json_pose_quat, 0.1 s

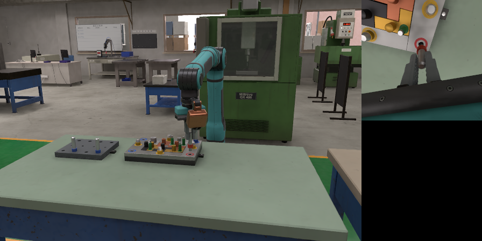R 692 63 963, 0 0 -100, -61 80 0, 14. Camera 1772 459 1331, -90 -36 -26, -37 93 -1
{"arm": {"position": [0.692, 0.063, 0.963], "rotation": [0.001, 0.320, -0.947, -0.001], "gripper": 0.014}}

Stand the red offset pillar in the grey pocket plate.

{"arm": {"position": [0.692, 0.062, 0.959], "rotation": [0.000, 0.320, -0.947, -0.002], "gripper": 0.010}}
